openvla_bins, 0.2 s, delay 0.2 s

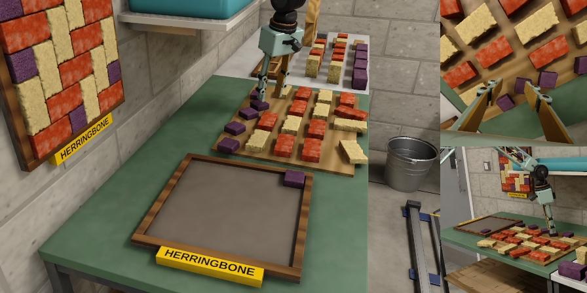R 182 -198 1381, -9 78 62, -84 27 -46, 66. Base. Camera 622, 1 -85 -52

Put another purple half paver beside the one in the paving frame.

126 128 128 129 128 128 96 128 128 128
